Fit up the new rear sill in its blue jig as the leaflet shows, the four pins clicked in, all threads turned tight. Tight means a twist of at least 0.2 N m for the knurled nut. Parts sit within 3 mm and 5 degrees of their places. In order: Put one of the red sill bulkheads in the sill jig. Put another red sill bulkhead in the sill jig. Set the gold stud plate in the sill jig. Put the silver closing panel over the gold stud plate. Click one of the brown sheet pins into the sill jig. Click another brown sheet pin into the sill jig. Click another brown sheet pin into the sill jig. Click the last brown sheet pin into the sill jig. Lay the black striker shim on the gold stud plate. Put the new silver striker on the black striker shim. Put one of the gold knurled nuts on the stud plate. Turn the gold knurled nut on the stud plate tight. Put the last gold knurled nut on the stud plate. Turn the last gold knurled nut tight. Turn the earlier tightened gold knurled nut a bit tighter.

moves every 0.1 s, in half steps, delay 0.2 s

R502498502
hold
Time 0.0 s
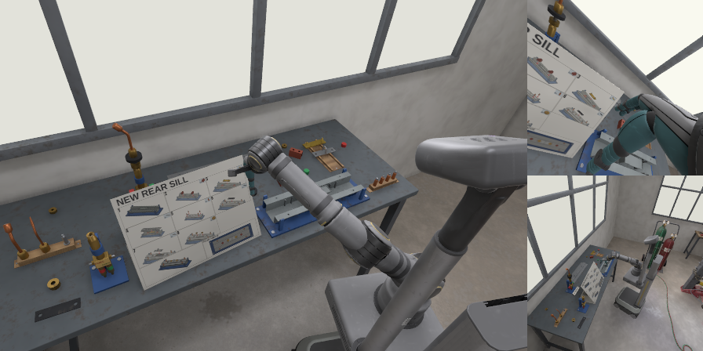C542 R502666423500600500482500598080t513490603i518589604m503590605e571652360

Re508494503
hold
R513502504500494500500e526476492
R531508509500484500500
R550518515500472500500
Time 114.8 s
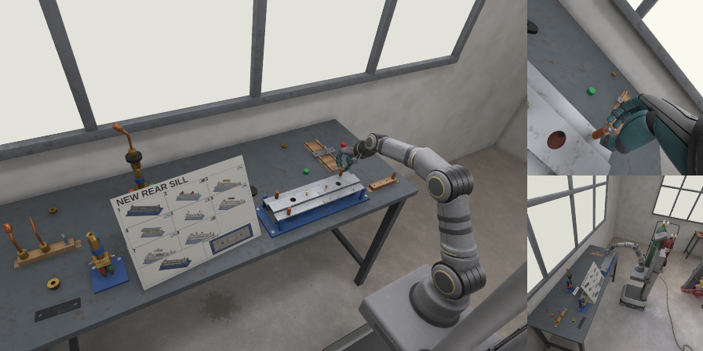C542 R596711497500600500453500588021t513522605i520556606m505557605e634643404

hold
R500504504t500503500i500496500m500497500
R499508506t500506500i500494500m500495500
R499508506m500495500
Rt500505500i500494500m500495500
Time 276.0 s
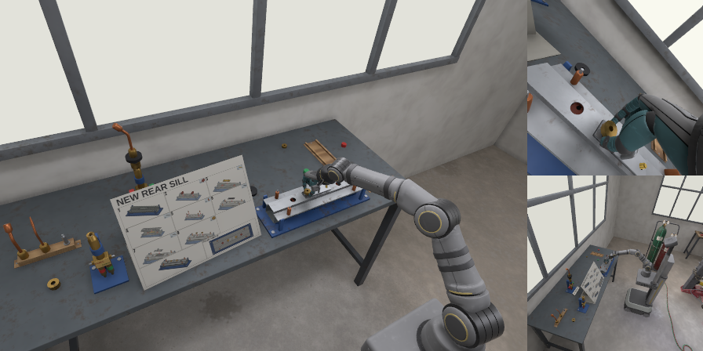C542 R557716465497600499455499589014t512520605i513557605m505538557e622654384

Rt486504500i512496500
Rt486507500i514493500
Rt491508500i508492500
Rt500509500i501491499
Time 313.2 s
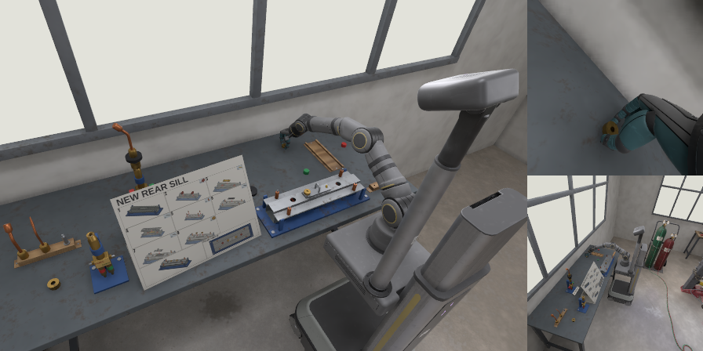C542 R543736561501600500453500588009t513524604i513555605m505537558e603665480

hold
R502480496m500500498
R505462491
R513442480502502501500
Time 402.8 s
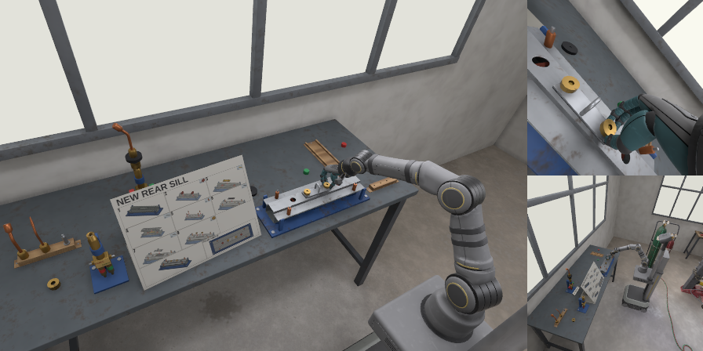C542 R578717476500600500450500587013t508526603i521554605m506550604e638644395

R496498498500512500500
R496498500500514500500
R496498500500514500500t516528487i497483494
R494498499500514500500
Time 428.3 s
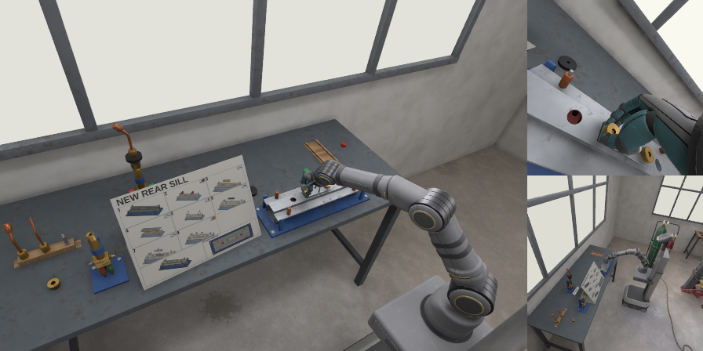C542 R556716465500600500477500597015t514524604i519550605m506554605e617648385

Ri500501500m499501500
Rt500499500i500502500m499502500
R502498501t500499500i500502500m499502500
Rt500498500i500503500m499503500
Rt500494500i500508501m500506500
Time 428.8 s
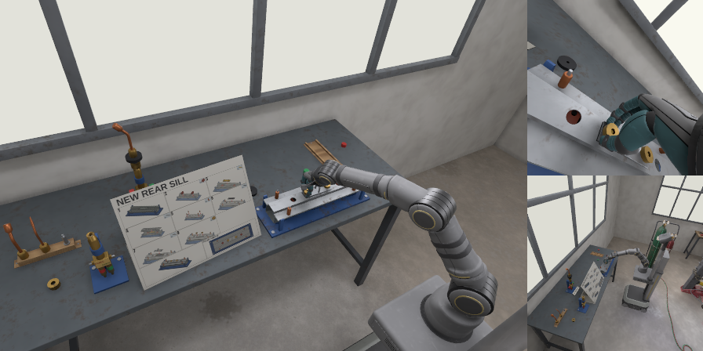C542 R556716465500600500477500597020t513521605i519552605m505556606e617648385

hold
Rt500497500
hold
Rt500501500i501501500
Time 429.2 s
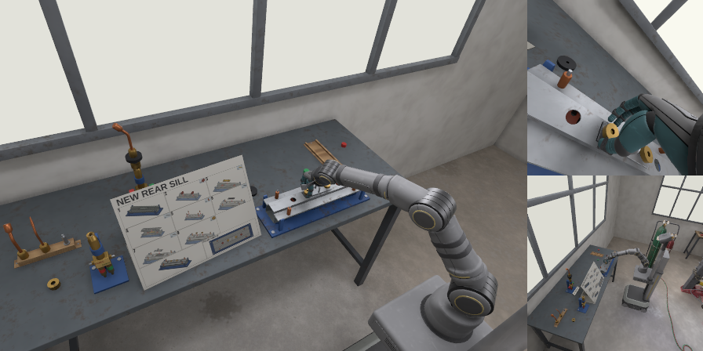C542 R556716465500600500478500597031t513516605i519560606m505561606e617648385

hold
R502500501500488500500
R503500499500466500500
R503500499500444500500
R504498500500430500500
R502498501500426500500
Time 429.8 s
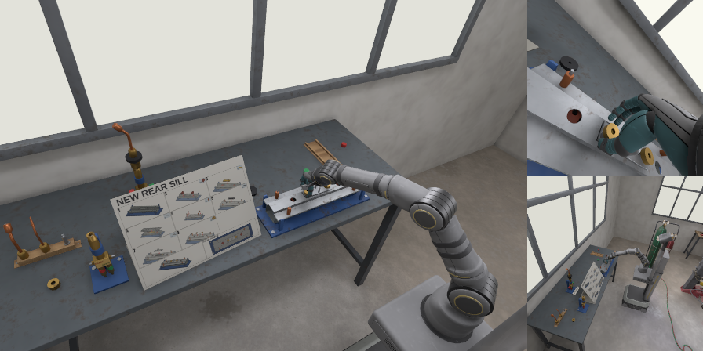C542 R556716465500600500472500596032t513517605i520561606m505562606e618648385

R502498501500424500500
R502498501502424501500
R503498499502424501500
R502496501501436503500
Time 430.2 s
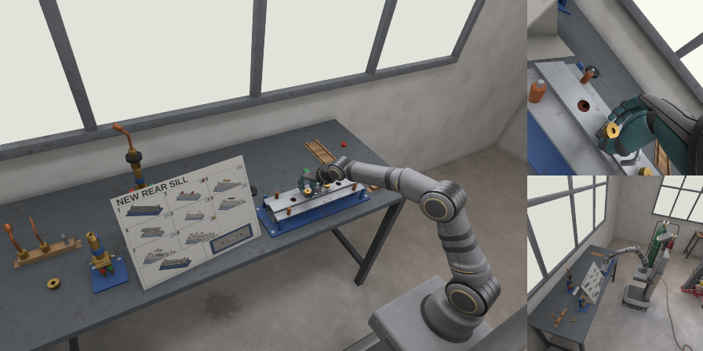C542 R556717465501600500438501578032t513517605i520561606m505562606e626646392

R502496501499458502500
hold
hold
hold
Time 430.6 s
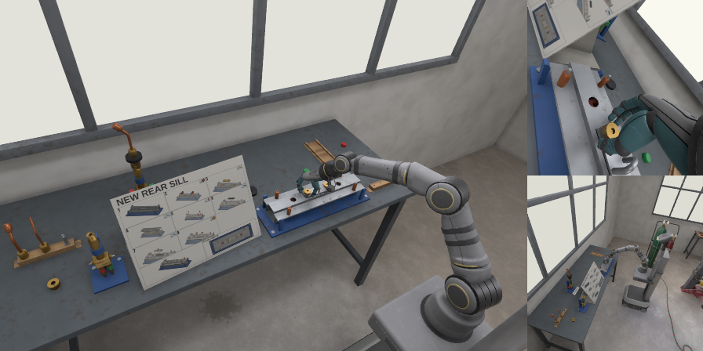C542 R557716465500600500414500551032t513517605i520561606m505562606e634649400

hold
R502498501t499503500i500496500m500496500
Rt499506500i500494500m500494500
Ri500494500
Rt500505500i500493500m500494500
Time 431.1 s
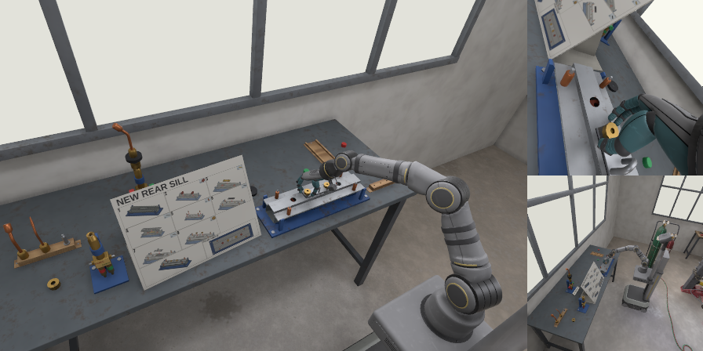C542 R557716465500600500412500548031t513517605i520560606m505561606e634650401

Rt500500499i500493500m500494500
Rt500499500i500493500m500494500
Rt500506499i499496499m500497499
Rt502519495i498493497m500493496
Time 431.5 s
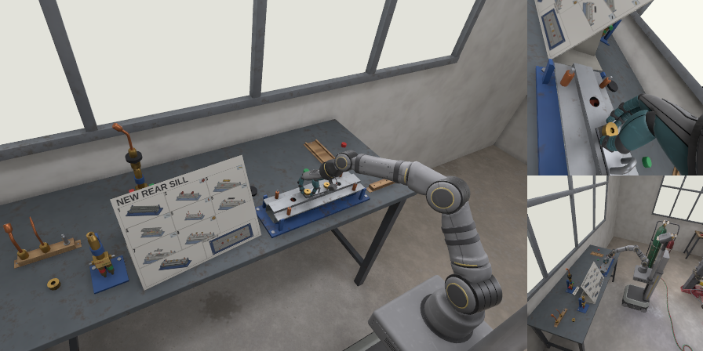C542 R557716465500600500413500548020t513521605i521553606m505555606e634650401

Rt503529490i497489495m499489494
Rt503531487i497486494m499487493
Ri498485494m499486493
Ri498485494
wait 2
R501498503502512501500
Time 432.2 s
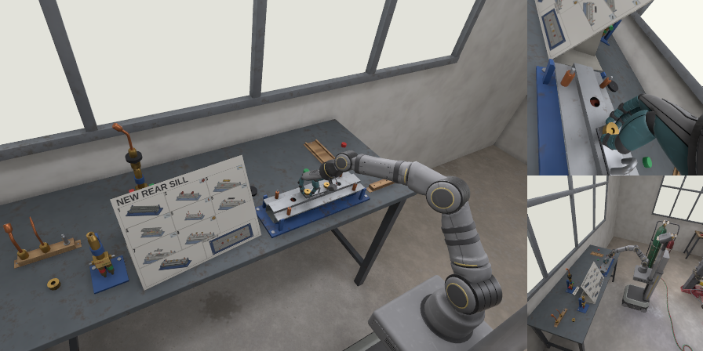C542 R557716464500600500413500548015t513524604i521551605m504553605e634650400

R501498503502524501500
R499498502500534500500
R501498503500536500500
R501498503500538500500
R501498503500538500500
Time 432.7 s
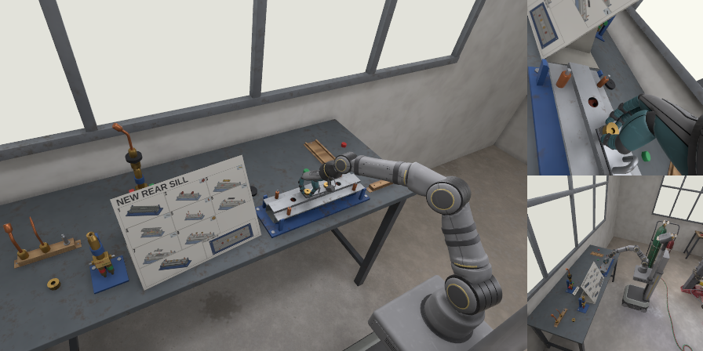C542 R557716464500600500417500556015t512524604i521550605m504553605e633648398

R500498504500540500500
R502498505500540500500
R502498505500540500500
R503498504502538501500
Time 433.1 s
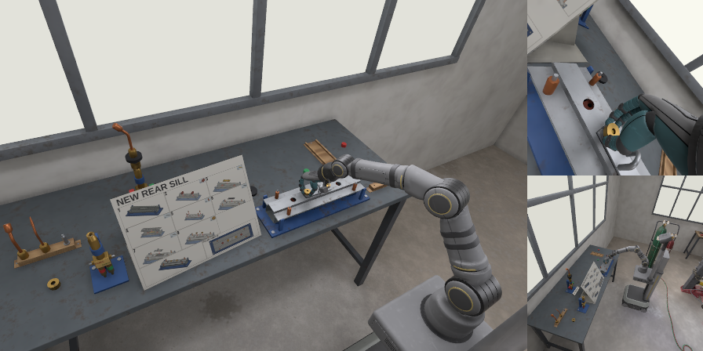C542 R556716464500600500430500572015t509524604i520549605m504554605e629646394

R503498504502532501500t510529488i497489495m500484493
R504498505500524500500
R504498505500518500500
R504498505500516500500t512530487
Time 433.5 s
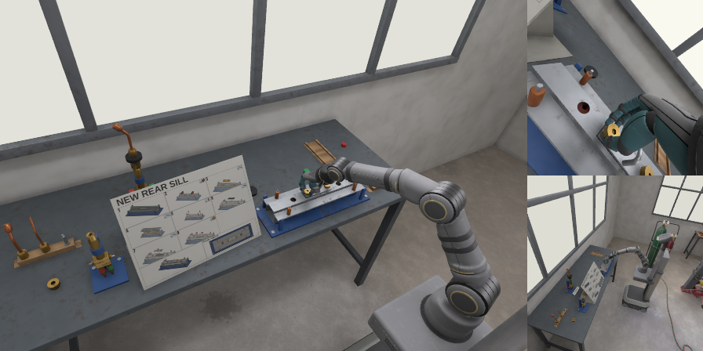C542 R556716464499600500446500584015t507524604i520548605m505554605e624646389

R504498505501514498500
R504498505500514500500
R504498505500514500500
R504498505500514500500t513530487m499483492
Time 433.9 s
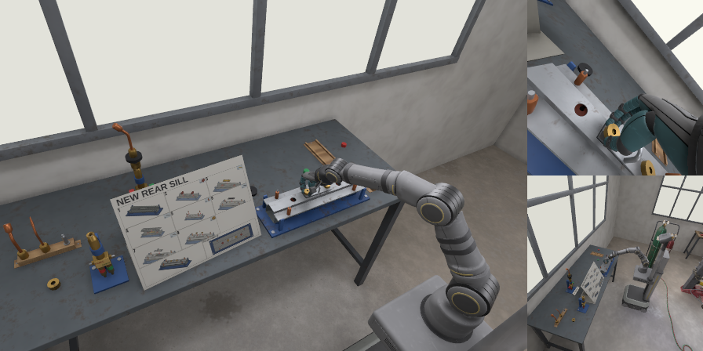C542 R556716464499600500454500589015t507524604i519548605m505554606e622646388

R504498505500514500500
R504498505500514500500
R504498505500514500500
R504498505500516500500
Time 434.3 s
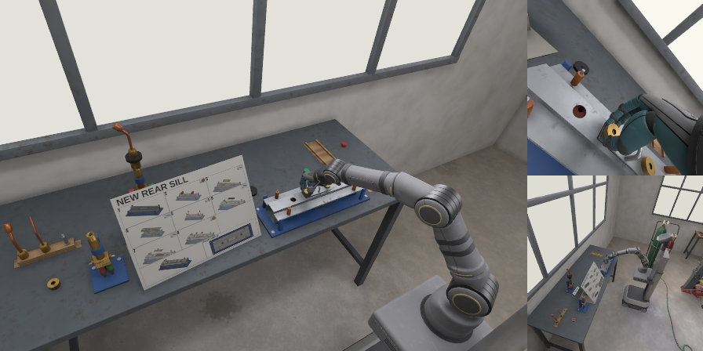C542 R556716465499600500460499592015t509523604i519548605m505554606e621646387

R504498505501516498500
R504498505501516498500
R504498505500514500500t512530487
R504498505500514500500
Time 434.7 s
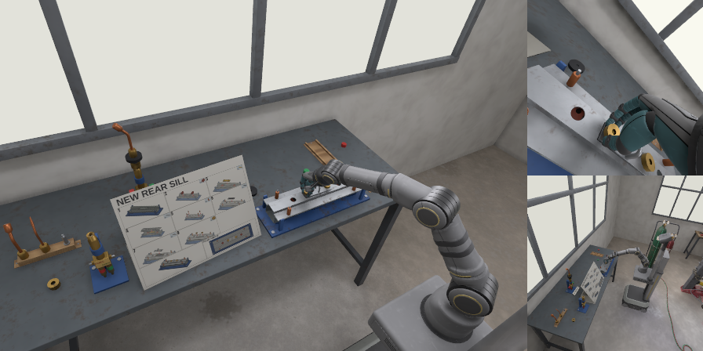C542 R556716465499600500466499594015t509523604i519548605m504554606e619647386

R502498501500500500500
hold
hold
hold
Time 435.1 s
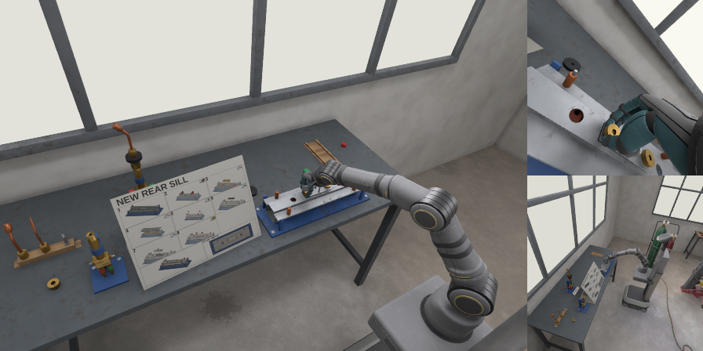C542 R556716465500600501472499596015t510523604i519548605m504554606e618648385

hold
Rt511529488i498490496m500484492
Rt506515496i499495498m500492497
Rt500499500i501500500m500500501
Ri500501500m500501500
Rt500499500i500502500m500502500
R502500501t501499500i499502500
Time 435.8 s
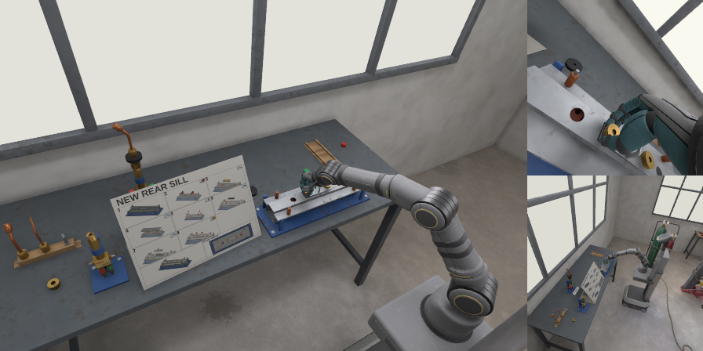C542 R556716465500600501469499595017t510522604i519549605m504555606e618647385

Rt501497500i500503500m499503500
Rt502492500i500512500m500508500
Rt502489500i500519500m500512500
Rt501492500i500514500m501509499
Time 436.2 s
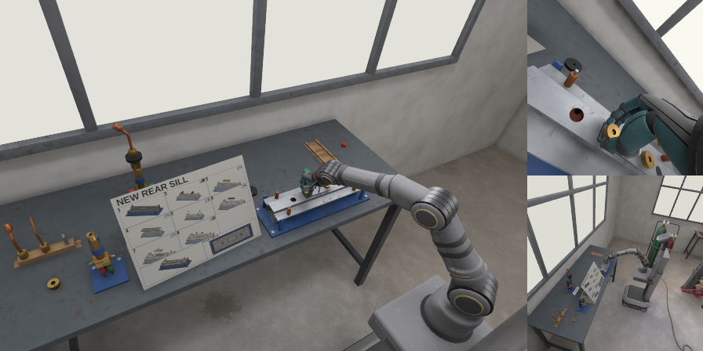C542 R556716465500600501470499595023t511519604i519552605m504558606e618647385

Rt501496500
hold
hold
R502484501
R502462501
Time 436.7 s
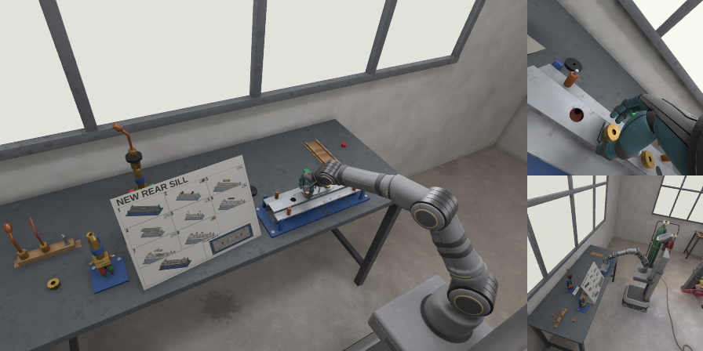C542 R556716465500600501470499595044t512511604i519568605m505568605e618647385

R506432497
R513408489
R525394473
R542390454
